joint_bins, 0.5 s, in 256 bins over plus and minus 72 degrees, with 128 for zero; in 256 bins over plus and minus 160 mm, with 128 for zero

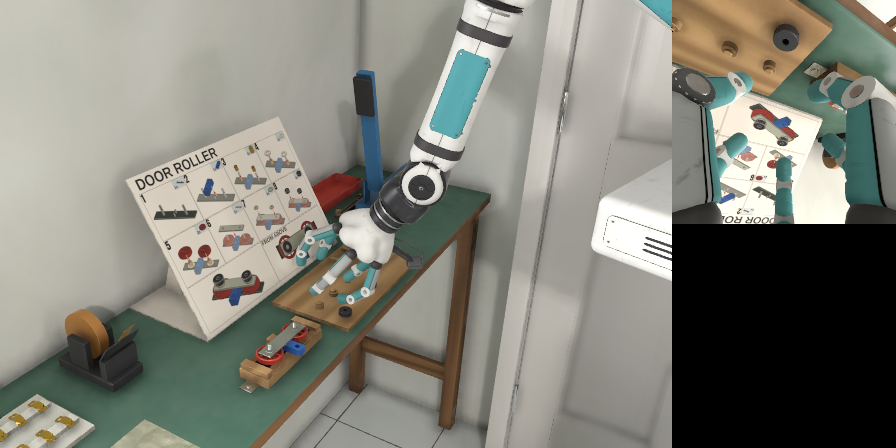R joints -32 46 118 0 -22 -51, 562 310 91, 53 32 -78, 2 92 39, 88, tips 0 -57 147, 45 -15 147, 29 40 147, -29 40 147, -45 -15 147. Torso joints 770. Camera -153 959 665, 65 -61 -44, -68 -73 1

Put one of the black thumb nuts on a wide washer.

136 126 132 125 127 61 77 128 142 128 117 132 128 122 119 128 136 116 128 139 132 128 128
